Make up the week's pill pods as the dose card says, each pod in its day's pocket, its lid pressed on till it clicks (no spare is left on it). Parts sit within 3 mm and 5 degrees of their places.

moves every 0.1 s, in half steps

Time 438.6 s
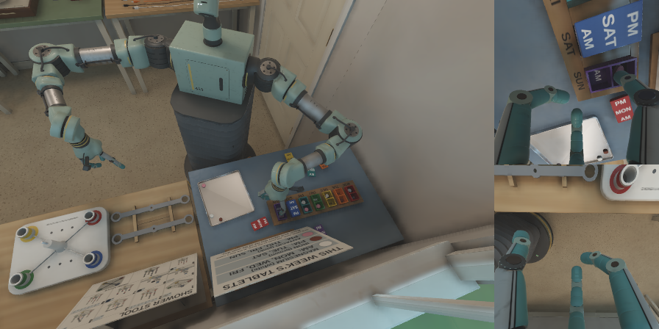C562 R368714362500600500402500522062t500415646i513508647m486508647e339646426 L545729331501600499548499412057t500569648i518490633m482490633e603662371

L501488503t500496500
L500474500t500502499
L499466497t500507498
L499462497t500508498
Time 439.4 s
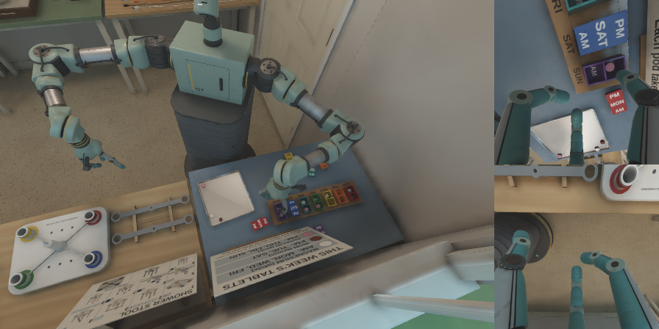C562 R368714362500600500402500522062t500415646i513508647m486508647e339645426 L545722330500600500548500413060t500573647i518490633m482490633e603659370

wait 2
L501500503
L501504503
L501512503
L503516503
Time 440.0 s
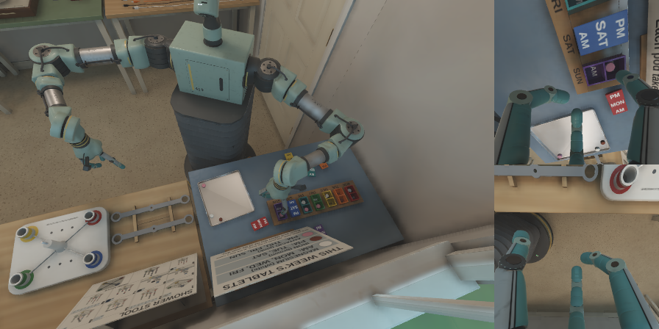C562 R368714362500600500402500522062t500415646i513508647m486508647e339646426 L545722330500600500548500412060t500573647i518490633m482490633e603660371

L503516503
L501512503
L501516503
L499522502
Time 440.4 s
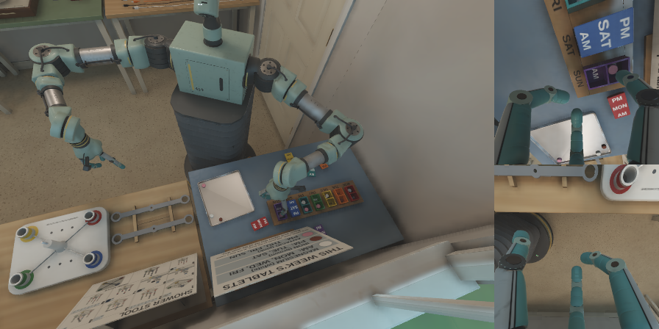C562 R368714362500600500402500522062t500415646i513508647m486508647e339646426 L546725331500600500548500412060t500573647i518490633m482490633e603661371

L501526503
L501526503
L501520503
L500512500
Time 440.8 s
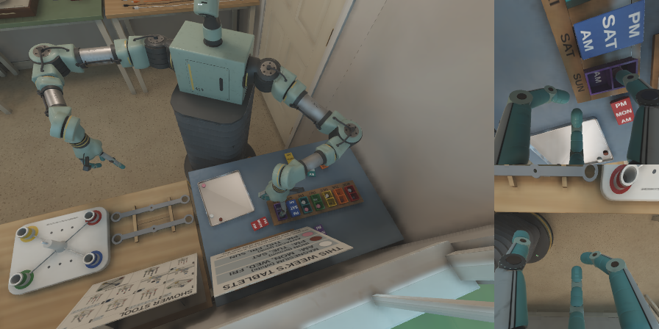C562 R368714362500600500402500522062t500415646i513508647m486508647e339646426 L546730331500600500548500412060t500573647i518490633m482490633e603663371

L501506498
L500502496
L500500496t500499500
L501500496
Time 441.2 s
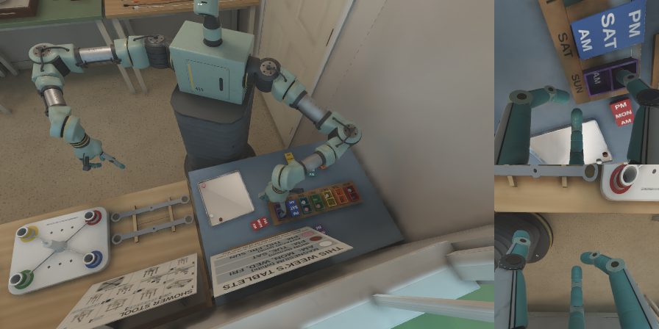C562 R368714362500600500402500522062t500415646i513508647m486508647e339645426 L545730330500600500548500413060t500573646i518490633m482490633e603663370

L501498498t500498501
L500496500
L500490500t500498501
L502482501t500498500
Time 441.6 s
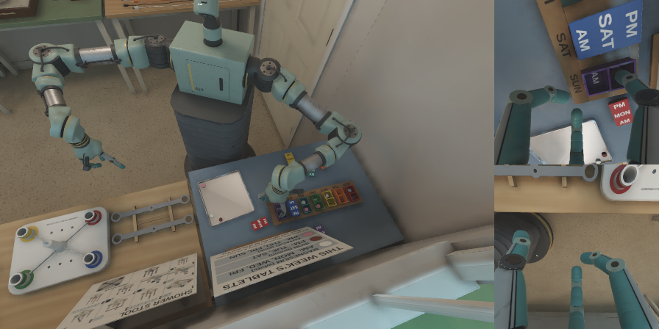C562 R368714362500600500402500522062t500415646i513508647m486508647e339646426 L546730329500600500548500413059t500572647i518490633m482490633e602663370

L502468501t500500499
L501456503
L499454502t500502500
L499460504
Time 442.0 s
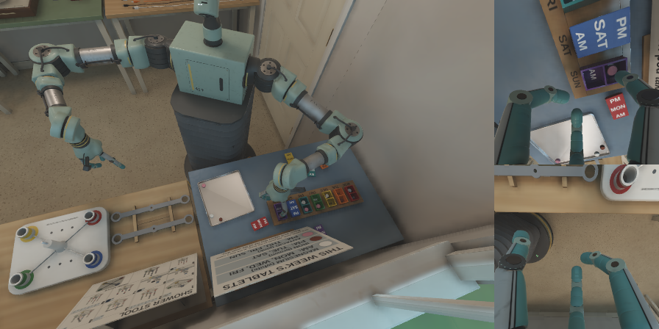C562 R368714362500600500402500522062t500415646i513508647m486508647e339645426 L546725329500600500548500412059t500571646i518490633m482490633e603661370

L499474502
hold
hold
hold
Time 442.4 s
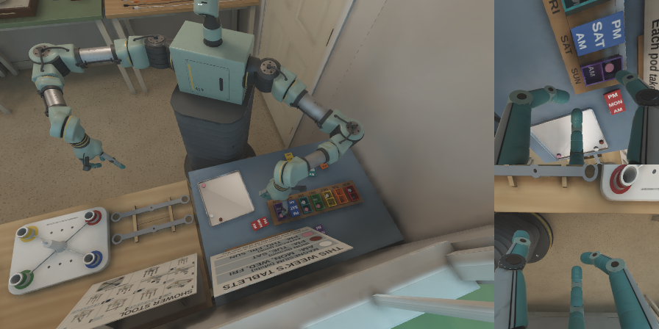C562 R368714362500600500402500522062t500415646i513508647m486508647e339645426 L545722329500600500548500412059t500573647i518490633m482490633e603660370

L501496503
hold
Lt500504500i491505502m509505502
hold
Li491505502m509505502
Li492504502m508504502
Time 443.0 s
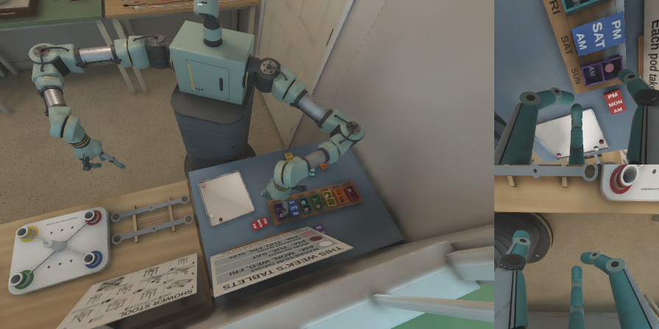C562 R368714362500600500402500522062t500415646i513508647m486508647e339646426 L546721329500600500548500412050t500577647i510494635m490494635e603659370

Li496502503m505502503
Li499501504m502501504
Li502499505m498499505
Li503498505m497498505
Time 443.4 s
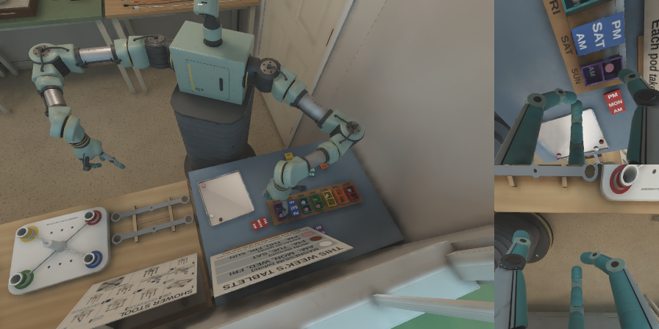C562 R368714362500600500402500522062t500415646i513508647m486508647e339646426 L546721329500600500548500412047t500577647i508496640m493496640e603659370

Li504498505m495497505
Li504497505m495497505
Lt500501499i503498503m497498503
Lt500502500
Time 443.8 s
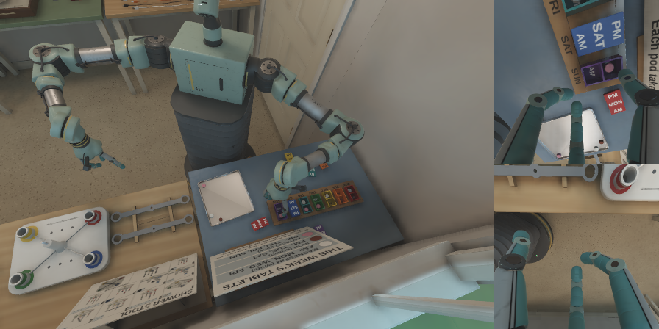C562 R368714362500600500402500522062t500415646i513508647m486508647e339646426 L546721329500600500548500412056t500577647i513492646m487492646e603659370

hold
Lt500502500
hold
hold
L502498501
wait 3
L498498499500494500500
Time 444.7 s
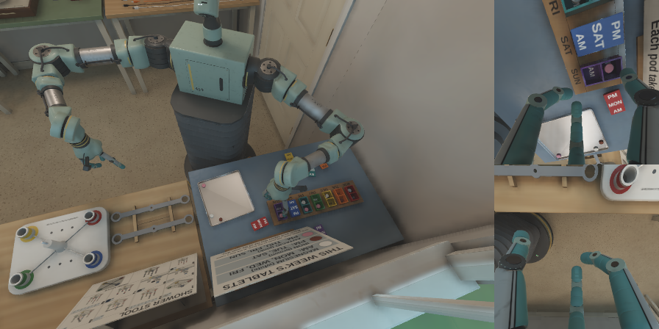C562 R368714362500600500402500522062t500415646i513508647m486508647e339646426 L546722329500600500548500412057t500579647i513492646m487492646e603659370

L494498493500486500500
L482498480500464500500
L469498463500440500500
L450498445500410500500
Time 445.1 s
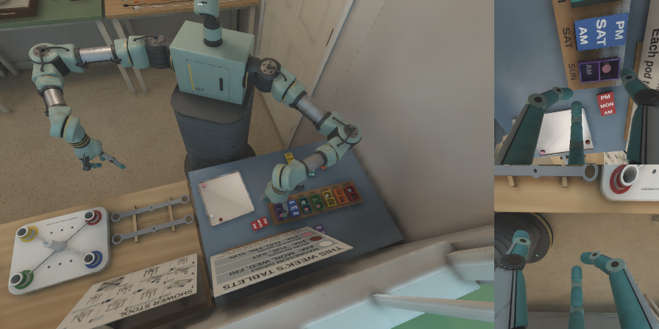C562 R368714362500600500402500522062t500415646i513508647m486508647e339645426 L544722327500600500562500421057t500579647i513492646m487492646e601661368

L439498430500388500500
L431498422500374500500
L428498419500368500500
L429502422498370499500
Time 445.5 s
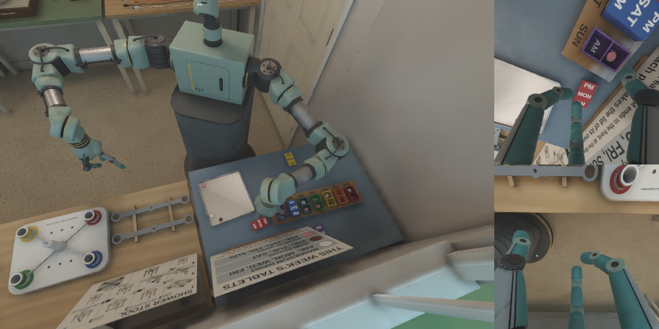C562 R368714362500600500402500522062t500415646i513508647m486508647e339645426 L532722313500600501599500483057t500579647i513492646m487492646e589665358

L436508426498378499500
L449520442498400499500
L463530458498426499500
L477530476500456500500
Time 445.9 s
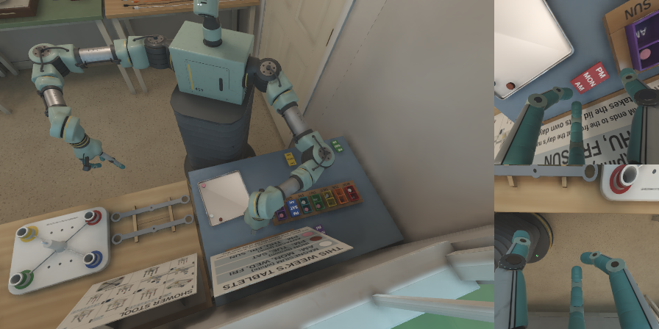C562 R368714362500600500402500522062t500415646i513508647m486508647e339645426 L524725303500600500593500536057t500579647i513492646m487492646e577671351

L489522489
L497512497
L500504500497498501500
hold
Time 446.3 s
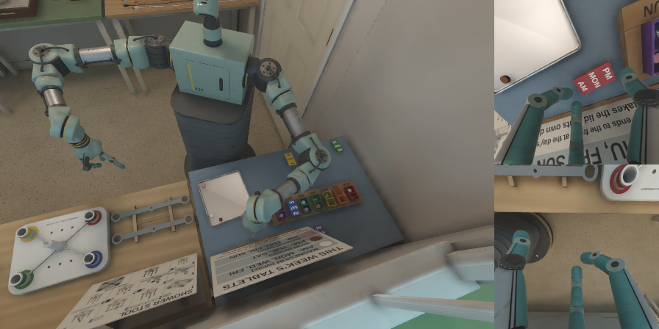C562 R368714362500600500402500522062t500415646i513508647m486508647e339645426 L523728302500600501591500541057t500579647i513492646m487492646e575673350

hold
L501498503500500500500
hold
L501502503
L502508501
L502520501
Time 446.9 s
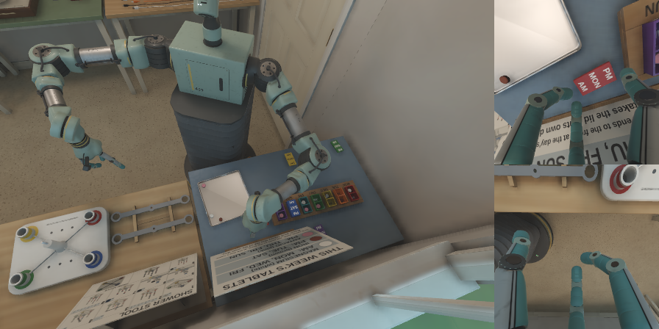C562 R368714362500600500402500522062t500415646i513508647m486508647e339645426 L523728302500600500591500541057t500579647i513492646m487492646e575673350

L502530501
L501534503
L501532503
L501522503
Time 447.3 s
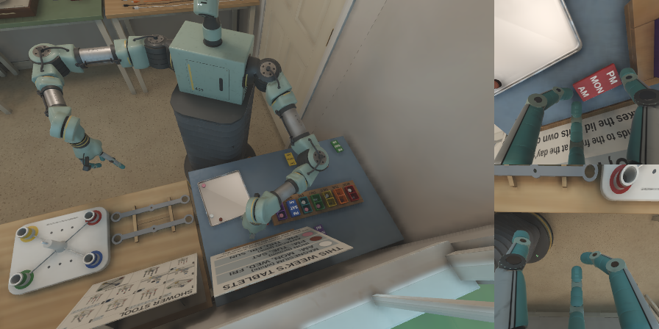C562 R368714362500600500402500522062t500415646i513508647m486508647e339645426 L523733302500600500591500541057t500579647i513492646m487492646e574676351

hold
L502504501
hold
hold
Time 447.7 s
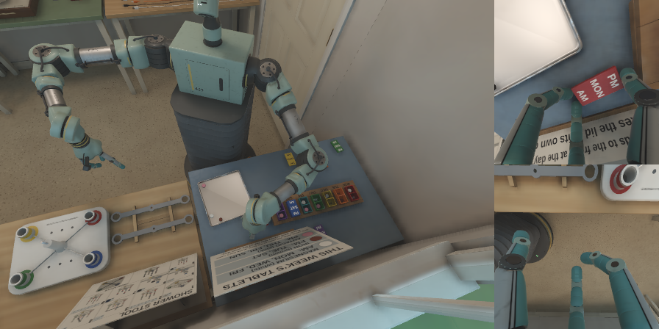C562 R368714362500600500402500522062t500415646i513508647m486508647e339645426 L523735302500600500591500541057t500579647i513492646m487492646e574677351

hold
Lt500491500
Lt500486500
Lt500484499
Lt500482498i500502500
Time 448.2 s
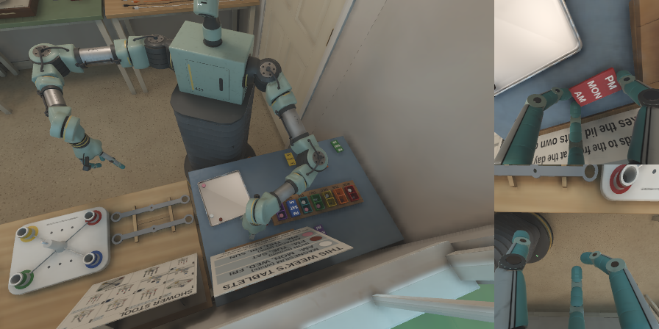C562 R368714362500600500402500522062t500415646i513508647m486508647e339645426 L523735302500600500591500541054t500572646i513490647m487490647e574677351

Lt500481499i500505500m499505500
Lt500482502i500509499m499510499
Lt500484505i499514498m499514498
Lt500486507i499518496m500519496
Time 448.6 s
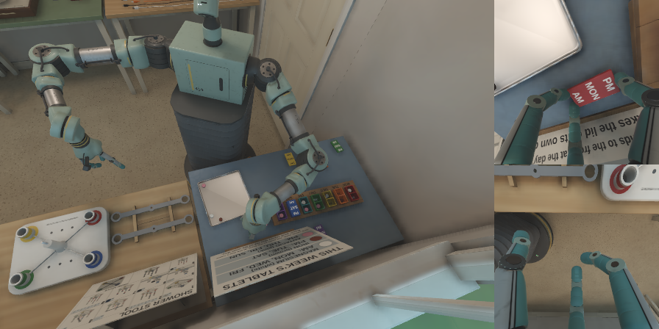C562 R368714362500600500402500522062t500415646i513508647m486508647e339645426 L523735302500600500591500541054t500569645i513488648m486488648e574677351

Li498519494m502519494
hold
hold
hold
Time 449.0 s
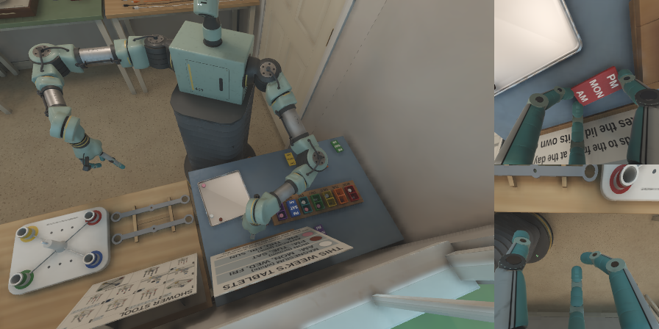C562 R368714362500600500402500522062t500415646i513508647m486508647e339645426 L523735302500600500591500541053t500576647i513495646m486495646e574677351

L501488503
L503476503
L512448507500506500500
L529428513500512500500
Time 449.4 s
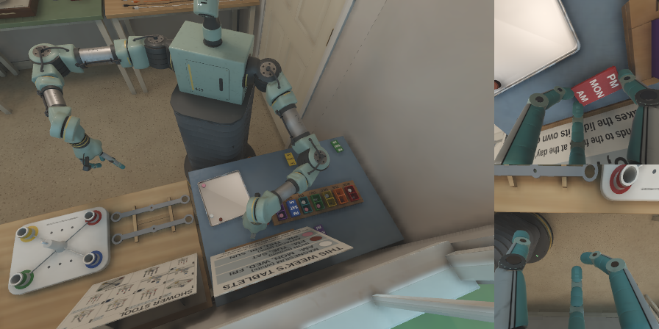C562 R368714362500600500402500522062t500415646i513508647m486508647e339645426 L524731302500600500592500540053t500576647i513495646m486495646e575676351

L563424526501528498500
L596436541503542499500
L631458554503556497500
L653478565505566498500
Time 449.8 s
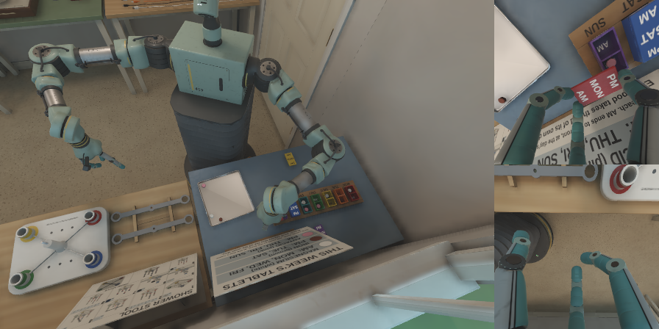C562 R368714362500600500402500522062t500415646i513508647m486508647e339645426 L539722309501600501598499518053t500576647i513495646m486495646e587667356

L666490570505572498500
L670496571508576497500
L670498571508576497500
L670496571507576498500
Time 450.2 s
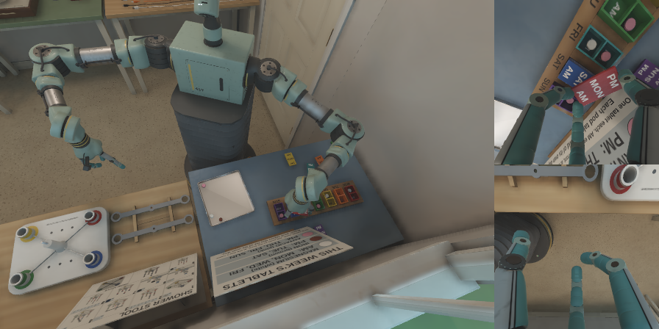C562 R368714362500600500402500522062t500415646i513508647m486508647e339645426 L563721318503600503598497482053t500576647i513495646m486495646e604661372

L669496573507576498500
L671496574509576499500
L671498574509576499500
L672498572509576499500
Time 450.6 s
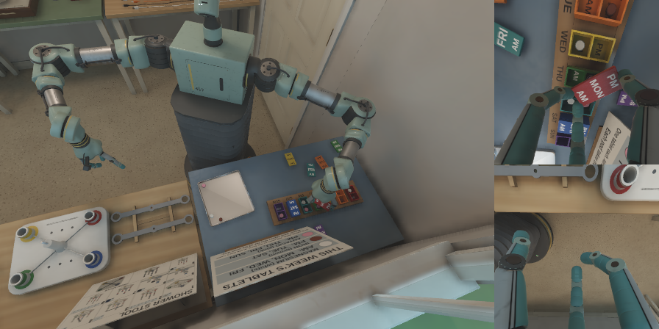C562 R368714362500600500402500522062t500415646i513508647m486508647e339646426 L593721331505600506580499439053t500576647i513495646m486495646e616654391

L670496571509576499500
L668496570509576499500
L662496570509574499500
L651498564509568499500
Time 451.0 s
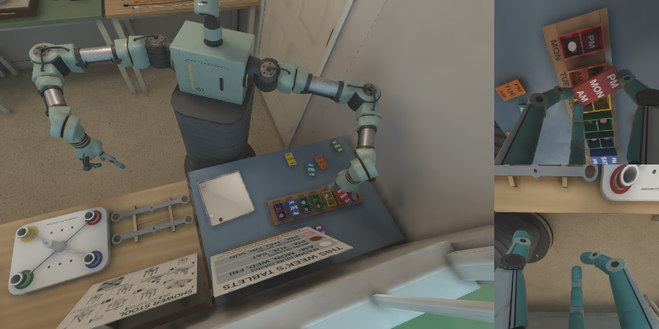C562 R368714362500600500402500522062t500415646i513508647m486508647e339646426 L620721342508599508549503413053t500576647i513495646m486495646e621648405

L623502553506556500500
L590506539504542500500
L555506525503526499500
L527504514
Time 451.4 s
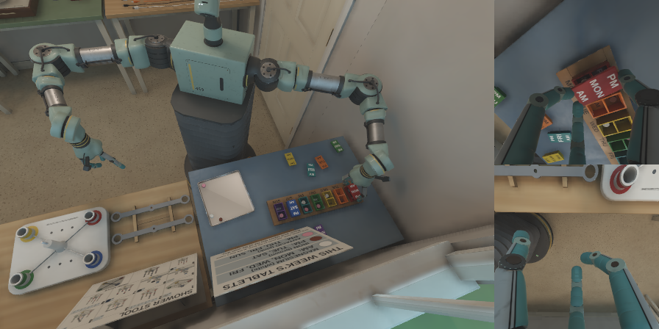C562 R368714362500600500402500522062t500415646i513508647m486508647e339646426 L634723348510599509528506404053t500576647i513495646m486495646e622645411

hold
hold
L499498502500500500500
hold
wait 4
